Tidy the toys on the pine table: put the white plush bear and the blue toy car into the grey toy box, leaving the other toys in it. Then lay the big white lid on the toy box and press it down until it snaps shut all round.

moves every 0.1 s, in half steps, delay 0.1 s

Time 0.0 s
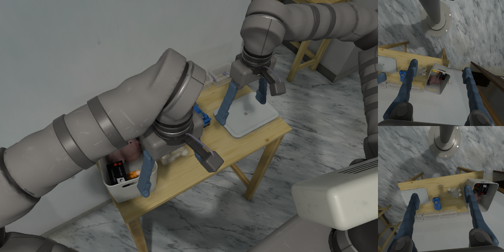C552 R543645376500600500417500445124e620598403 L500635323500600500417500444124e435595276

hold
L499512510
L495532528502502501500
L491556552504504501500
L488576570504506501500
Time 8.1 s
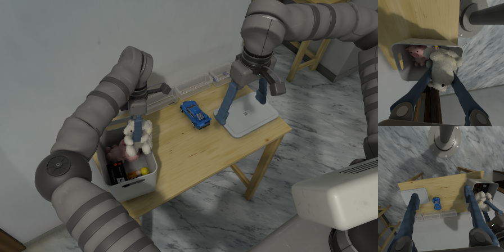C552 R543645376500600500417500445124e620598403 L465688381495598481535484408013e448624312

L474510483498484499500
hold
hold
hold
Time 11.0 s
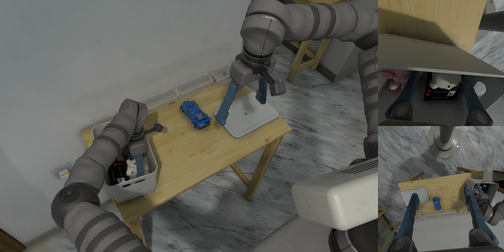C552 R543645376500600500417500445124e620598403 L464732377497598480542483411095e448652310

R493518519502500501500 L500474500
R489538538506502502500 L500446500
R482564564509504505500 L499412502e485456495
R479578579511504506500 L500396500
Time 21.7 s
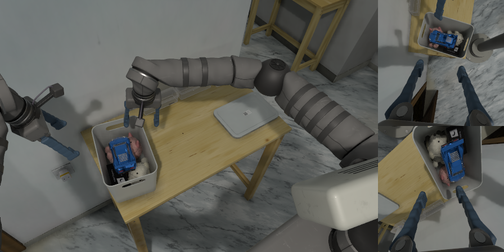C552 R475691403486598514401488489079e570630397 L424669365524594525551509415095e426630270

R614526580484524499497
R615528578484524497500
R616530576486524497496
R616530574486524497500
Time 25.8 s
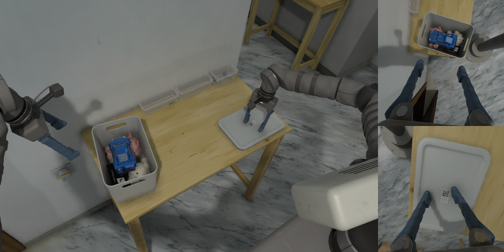C552 R583745440492599490420500560057e652654399 L424669365524594525551509415095e426630270

R514506416
R510506427
R507506449
hold
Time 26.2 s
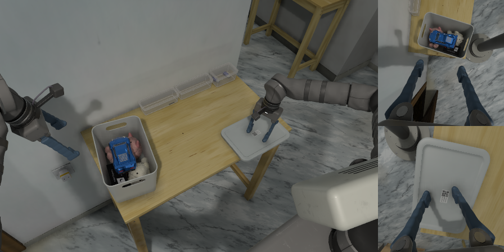C552 R585745428491599490420499560060e659653396 L424669365524594525551509415095e426630270

hold
hold
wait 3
R501478496
R502452494
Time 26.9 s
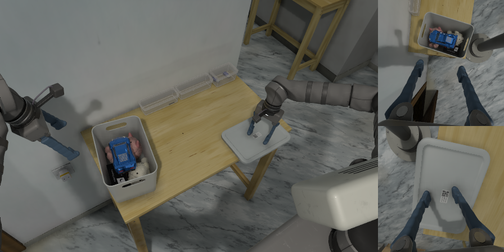C552 R585744427491599489420500560060e660653396 L424669365524594525551509415095e426630270

R510434491507502509500
R519440481513502517500
R538466464520502528500
R549492449519498536497
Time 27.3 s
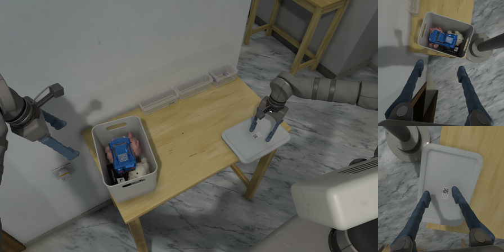C552 R587735425486599494421493561060e670648391 L424669365524594525551509415095e426630270

R554510442519496543500
R549516443518494544500
R538516452518494544500
R527514459518494544496
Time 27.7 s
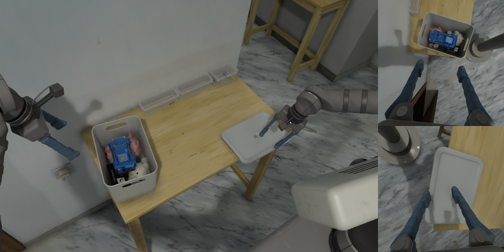C552 R595737416463593504424468557057e687638376 L424669365524594525551509415095e426630270

R517510468521496543500
R510508478524498542500
R503504484522502535500
R502506494521504526500
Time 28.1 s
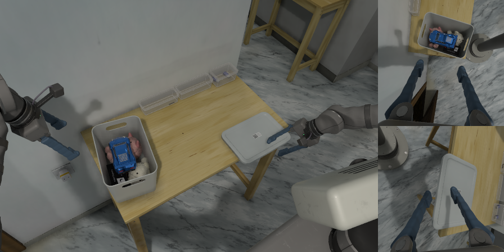C552 R598738410442580514434444549053e692632370 L424669365524594525551509415095e426630270

R504506501519506519500
R501504496517506519497
R497502490514504520500
R495502490512504519500e505514491
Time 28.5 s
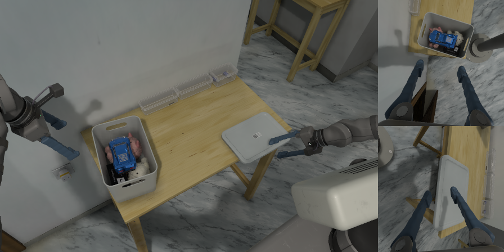C552 R599739410433571524443431545053e693632369 L424669365524594525551509415095e426630270

R494502492513504517500e505518493
R497502497514504515500
R498506495519508517500
R500510494524512523500
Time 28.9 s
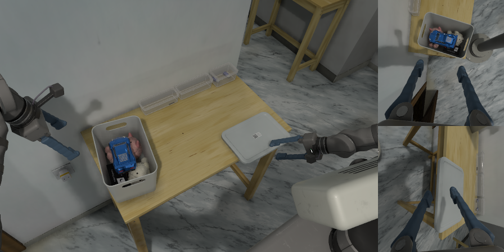C552 R598739409427561531452422540050e693635368 L424669365524594525551509415095e426630270

R499512491529518527500
R501512492531522528500
R503514491533524526500
R505514491533524526500
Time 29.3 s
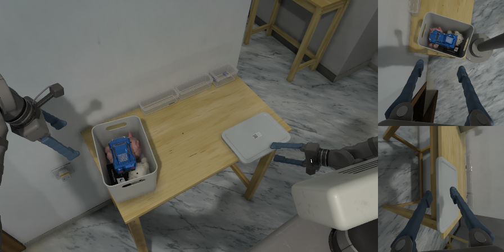C552 R598741407423544547468411531050e689642373 L424669365524594525551509415095e426630270

R508514490533526526500
R508514490531526526500
R508516490532528524500
R508516490532528524500
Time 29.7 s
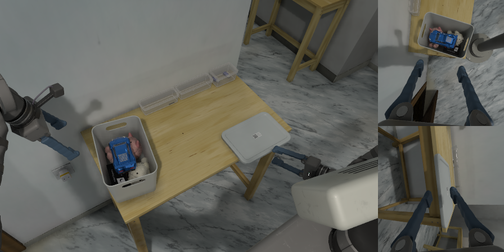C552 R599744406426523564485403517050e681657378 L424669365524594525551509415095e426630270

R505512493529524521500
R501508496523520519500
R499504502517512512500
hold
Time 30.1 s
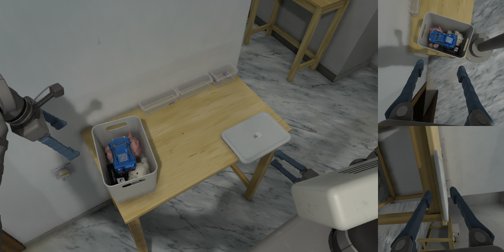C552 R600746405434503575498400503050e675671376 L424669365524594525551509415095e426630270

hold
hold
R497500501
R488500515
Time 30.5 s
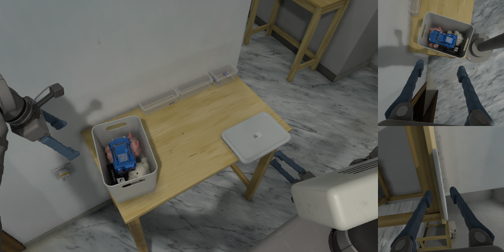C552 R600747405435500576500400500050e675672376 L424669365524594525551509415095e426630270

R479500529
R470498543
R469500546
R469500546
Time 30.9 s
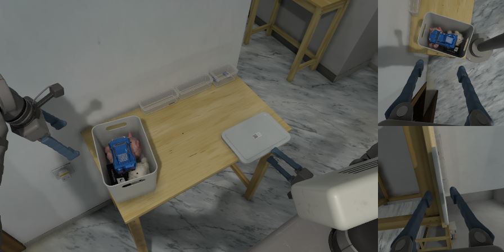C552 R596746411435500576500400500050e673673378 L424669365524594525551509415095e426630270

R473500541500502500460
R480498527500502500460
R489498513500500500460
R497498503500500500460
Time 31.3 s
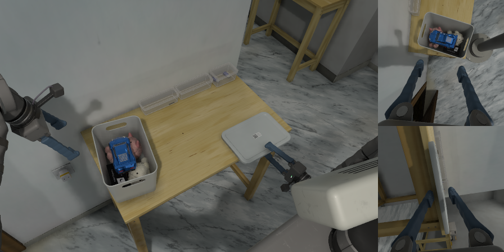C552 R592746416435500576500400500016e671673379 L424669365524594525551509415095e426630270

hold
hold
hold
hold
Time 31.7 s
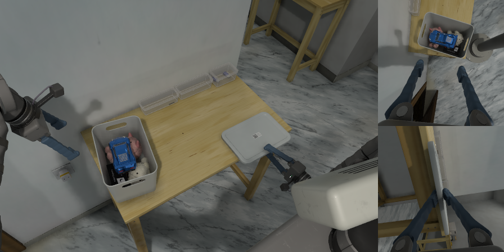C552 R592746416435499576500400499006e671673379 L424669365524594525551509415095e426630271

R500504500498500499500
hold
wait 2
R500478500
R500452500e520456509
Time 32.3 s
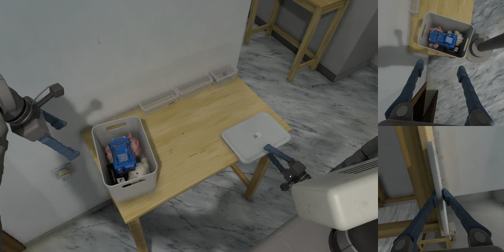C552 R592745416435499576501400499005e671673379 L424669365524594525551509415095e426630270

R500422500
R500406500
R500400500502498501500
R496400499503494503500
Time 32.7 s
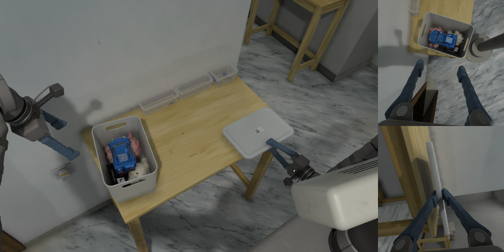C552 R592732416436501576499400501005e678661380 L424669365524594525551509415095e426630270

R475412498504482506500
R452430498506470508500
R422442498507462511500
R404446496508458513500
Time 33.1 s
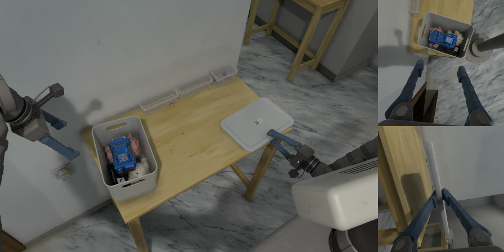C552 R585718416426497567503400499005e682653379 L424669365524594525551509415095e426630270

R387446495507458515500
R380446492508456513500
R374448490506458513500e455508539
R373450488505458510500
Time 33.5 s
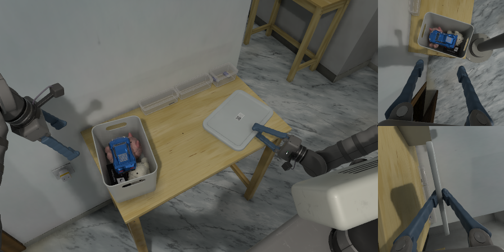C552 R566710415412488546512401496005e677654383 L424669365524594525551509415095e426630271

R372450483505458510500
R372452483506460508500
R373454481504460508500
R374456480504462506500
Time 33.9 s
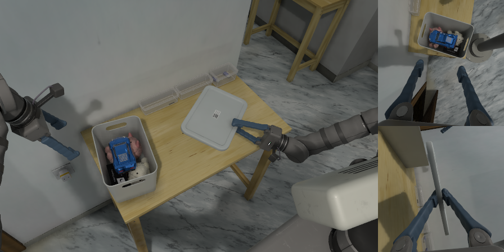C552 R544702412405482524518402497005e667656391 L424669365524594525551509415095e426630271

R372458477505462504500e413502550
R373460475503462503500e404496551
R372462473504462501500e396492551
R373464471503462499500e391488547
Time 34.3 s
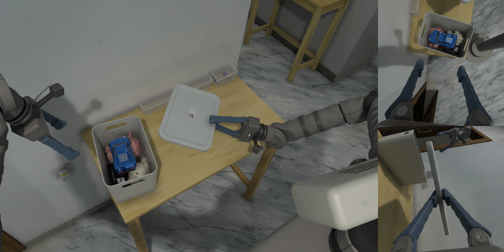C552 R523695408402479501521402500005e651656399 L424669365524594525551509415095e426630271

R374468467503462497500e384484542
R375470465502462494500
R374474461503460492500
R375478459503460491500
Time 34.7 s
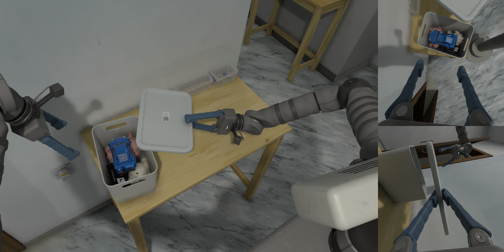C552 R501690402404482478518402503005e631653406 L424669365524594525551509415095e426630271

R382484457503460491500
R392492458504462489500
R419500466503468491500
R447508475503474492500
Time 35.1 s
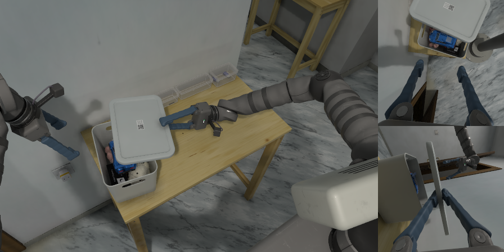C552 R483688395411488456511401504005e608649408 L424669365524594525551509415095e426630271

R475508487499484496500
hold
hold
hold
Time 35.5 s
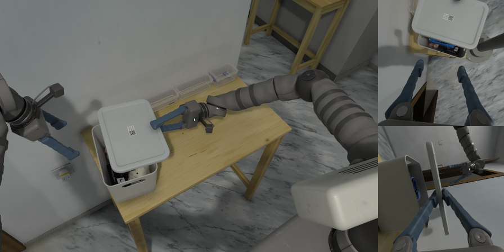C552 R480689394414490450509401505005e602648407 L424669365524594525551509415095e426630271

hold
R500522500
R498546499
R498568499
R497570501
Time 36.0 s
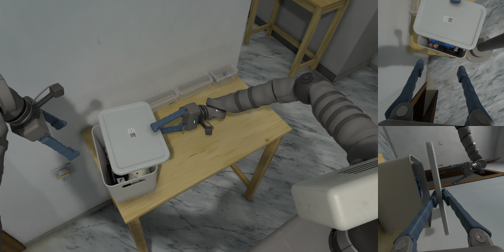C552 R479695394414490450509401505005e600653406 L424669365524594525551509415095e426630270

R499562502500502500500
R500550500
R500538500
R500530500500500500534
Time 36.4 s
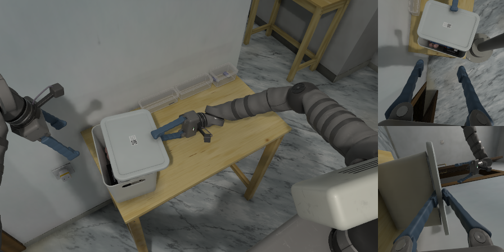C552 R479704394414490451509401505005e597659403 L424669365524594525551509415095e426630270

hold
hold
hold
hold
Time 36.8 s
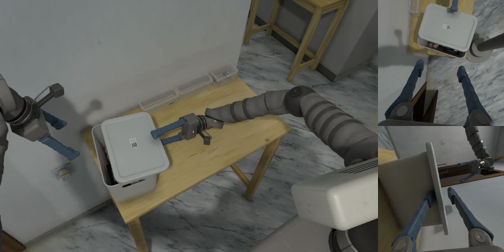C552 R479706394414489451509401505040e597661403 L424669365524594525551509415095e426630270

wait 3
R500502500501500496500 L519512513496502501500
R500504500505500493500 L540526526493506502472
R500504500506500489500 L565540544487510506500
R502506501506500487500 L581546553486512510460
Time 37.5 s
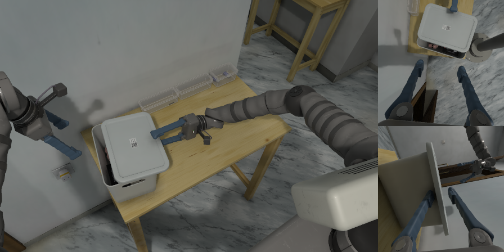C552 R479707394413492450507400504040e597659403 L428672368524595522550507413095e427630275

R508504503506500489500e507466511 L594548558485514514460
R520504509505500491500 L602548561486514516460
R538502518 L604548559488516517460
R555502523 L603548557489516519460
